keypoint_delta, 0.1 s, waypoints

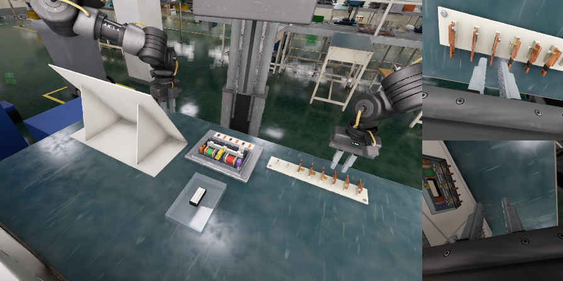R -151 422 695, 0 100 0, 59 0 81, 30. L 409 443 444, 0 100 0, -88 0 47, 20. Base. Camera 502, 2 62 78, 100 -3 0

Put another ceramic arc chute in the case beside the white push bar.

R446501530501500499498500501 L500500501499500498499500499 B500500500
